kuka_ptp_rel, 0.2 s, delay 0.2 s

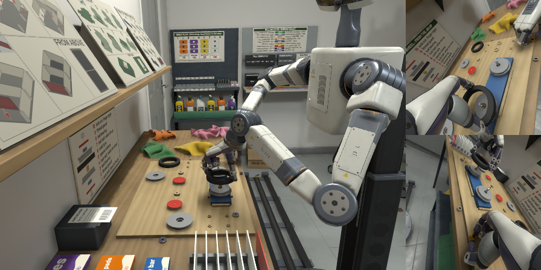R joints 54 74 -94 124 50 -29 13, 383 -227 13, -1 0 -100, 64 77 -1, 15, tips 17 25 106, 17 66 107, 6 44 74, -10 40 66, -22 39 59. L joints 26 26 -37 121 34 -85 11, 472 67 104, 0 1 -100, -76 65 0, 96, tips 15 10 124, 24 -102 125, 7 -100 126, -10 -43 56, -22 -42 51. Torso joints 759. Base. Camera 550 966 522, -2 -96 -29, -100 3 -2

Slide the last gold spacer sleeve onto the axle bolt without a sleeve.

R: PTP_REL {A1 0.00, A2 -0.03, A3 0.01, A4 -0.04, A5 0.06, A6 -0.01, A7 -0.04}
R: GRIP(5.2)
R: SET_thumb({thumb_x -0.7, thumb_y 1.9, thumb_z 0.2})
R: SET_index({index_x -0.1, index_y -3.8, index_z 0.8})
R: SET_little({little_x 0.2, little_y 0.3, little_z 1.1})
L: PTP_REL {A1 0.01, A2 -0.01, A3 0.00, A4 -0.05, A5 0.02, A6 0.02, A7 -0.02}
L: GRIP(81.5)
